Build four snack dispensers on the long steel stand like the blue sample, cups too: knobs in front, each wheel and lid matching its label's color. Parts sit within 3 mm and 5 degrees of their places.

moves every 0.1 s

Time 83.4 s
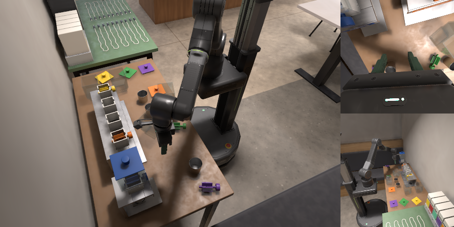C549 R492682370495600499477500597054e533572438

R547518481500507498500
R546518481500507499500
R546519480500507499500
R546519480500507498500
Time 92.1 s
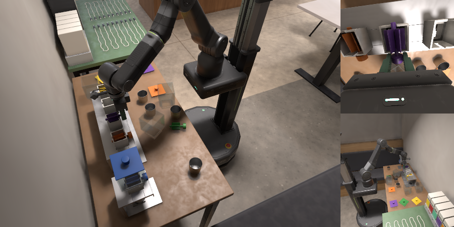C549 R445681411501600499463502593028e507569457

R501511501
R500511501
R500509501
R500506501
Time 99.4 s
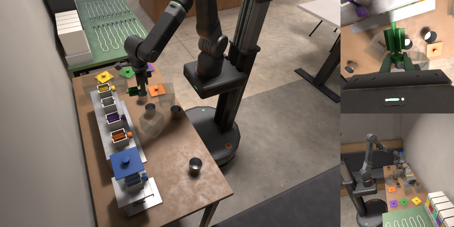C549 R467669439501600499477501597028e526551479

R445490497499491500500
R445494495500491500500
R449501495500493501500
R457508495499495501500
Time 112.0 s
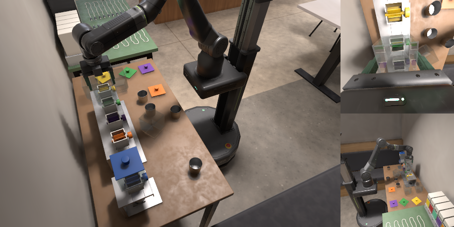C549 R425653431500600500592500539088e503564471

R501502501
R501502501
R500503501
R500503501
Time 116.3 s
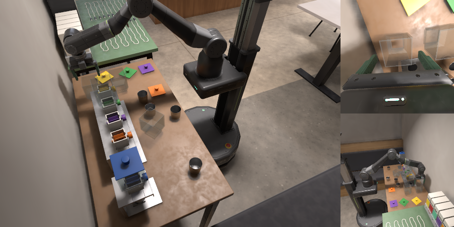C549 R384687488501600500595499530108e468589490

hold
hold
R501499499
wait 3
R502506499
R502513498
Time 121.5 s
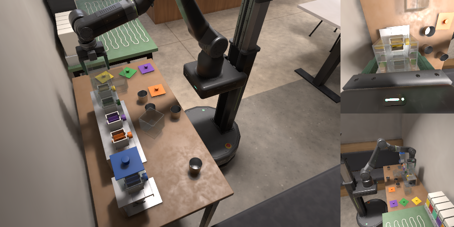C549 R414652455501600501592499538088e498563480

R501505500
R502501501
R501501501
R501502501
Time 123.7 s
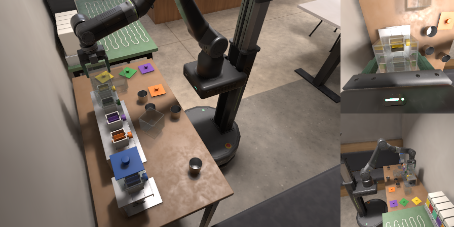C549 R415655455501600500592499538088e497563480

hold
R501499501
R501493502
R501484503
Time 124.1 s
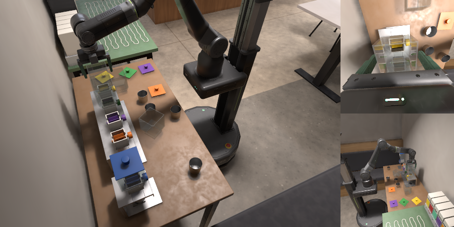C549 R415655456501600501592499538108e497563480

R501472505500500499500
R501462507
R503468520500501500500
R506482535
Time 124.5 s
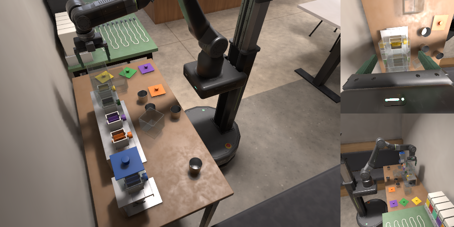C549 R415641460501600501593498538108e501560484

R507499546
R506512550
R506523549
R506530545
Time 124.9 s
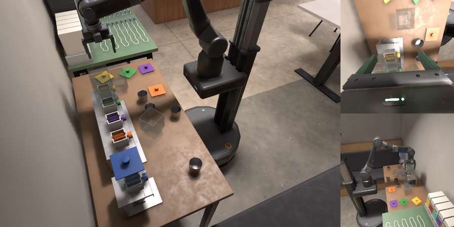C549 R418646481502600500593498538108e503556493

R506536541
R506540537
R505544531
R504546526500501501500
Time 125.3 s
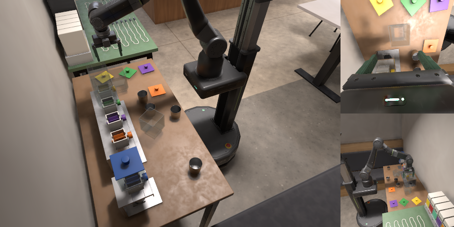C549 R420663497502600500593498538108e499558498

R503547520
R503546513
R502539507
R502527503
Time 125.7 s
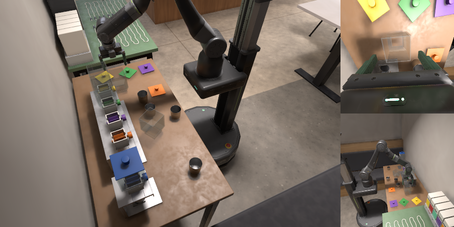C549 R420683503501600500593499537108e490564499

R502514501
hold
hold
hold
hold
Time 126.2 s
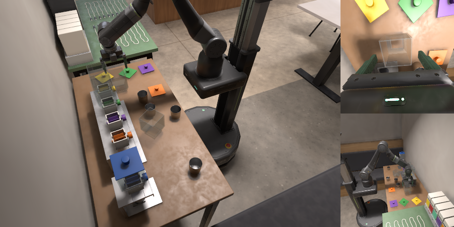C549 R421687503501600500593499537108e488565498

R500499499
hold
R501499499
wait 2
R502506499
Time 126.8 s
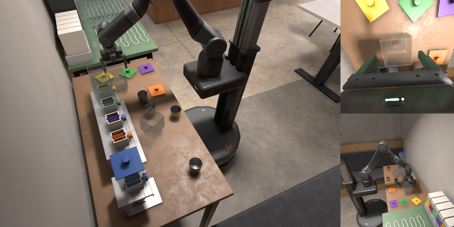C549 R420687503501600500593499537108e488565498

R502513498
R502520498
R502524499
R501521500
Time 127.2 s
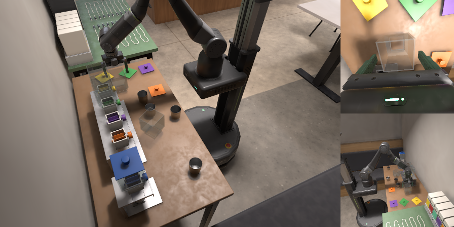C549 R421695502501600500593499537108e484569497

R501515500
R501507500
hold
R501499500
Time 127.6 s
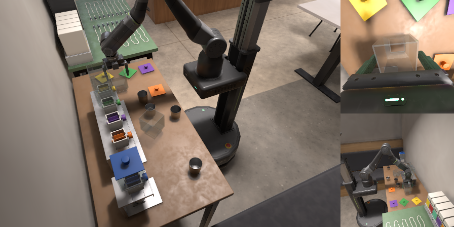C549 R421699502501600500593499537108e482571497

R501499500500500500469
hold
hold
hold
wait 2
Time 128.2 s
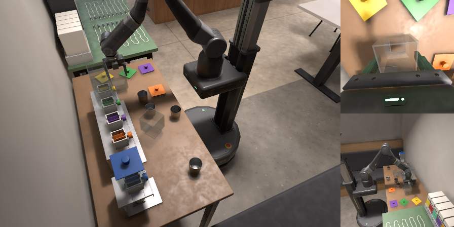C549 R421699502501600500593499537088e482571497

hold
hold
R501490501
R501479502501500499500
R501465501
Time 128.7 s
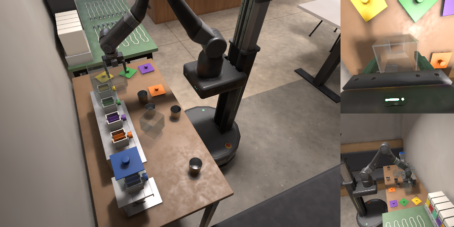C549 R421693503502600501593498537088e484569497

R501454499
R501446499
R501445498
R501445497
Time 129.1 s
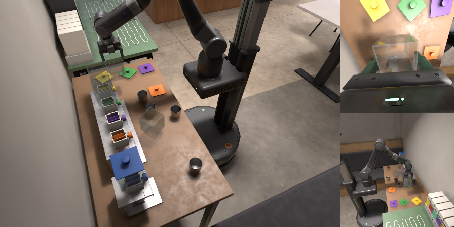C549 R421671502502600501593498537088e495561499

R501445496
R501444496
R502444494
R502445492
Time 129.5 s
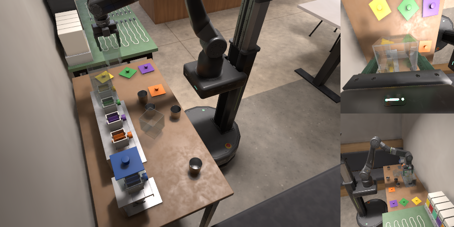C549 R421650500502600501593498537088e505554500

R502446490
R503446488
R504447485
R504450479499499500500
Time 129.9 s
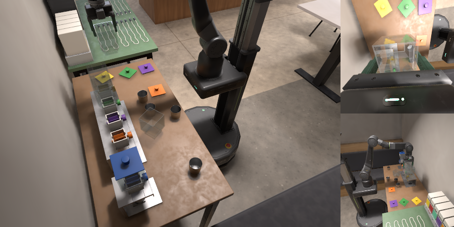C549 R422624494502600501593498537088e512551500

R505454472
R507464463
R508476455
R509488449
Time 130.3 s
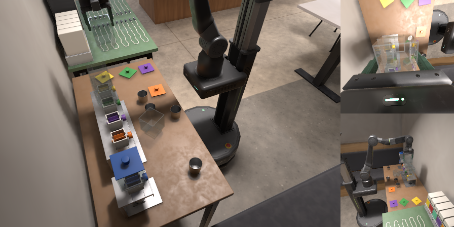C549 R424610477502600501593498537088e514551495

R509496447
R509499446
R510500446
R510499446500499501500
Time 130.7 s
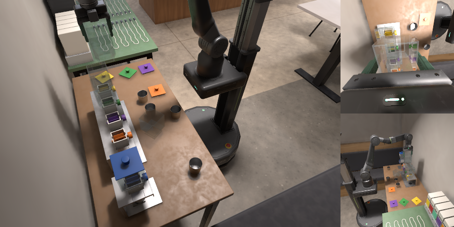C549 R427610456502600501593498537088e514553487

R510499446
R509499446
R509500447499500500500
R509506448
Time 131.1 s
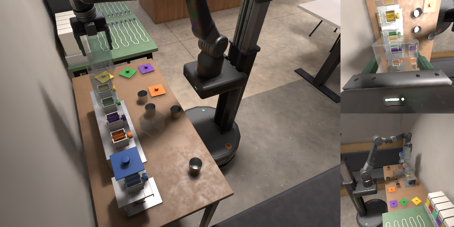C549 R432610429501600501592498538088e512557476

R509514451
R507526457
R506536466
R504545476
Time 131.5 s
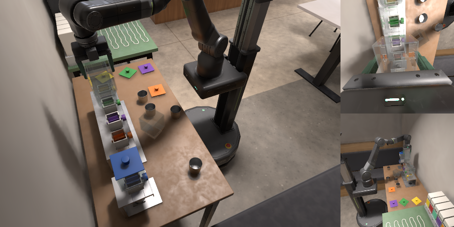C549 R434624411501600501592498538088e509563465

R503549484
R502548491
R502543496
R502532499
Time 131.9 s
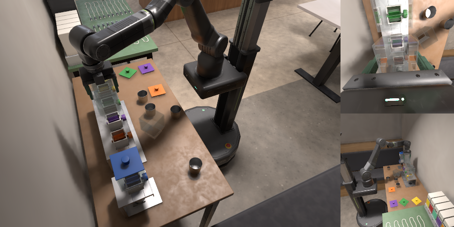C549 R435644407501600501592498538088e508566461

R501521501
R501510502
hold
hold
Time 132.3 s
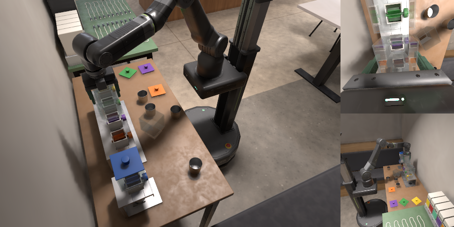C549 R435648407501600501592498538088e507567460

R500498501
R500500501
R500505501
R500510501
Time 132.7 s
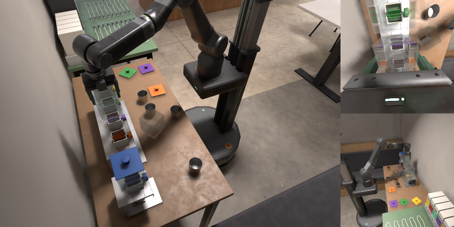C549 R435650407501600501592498538088e507567460

R500509500
R500505501
R501502501
R501502502
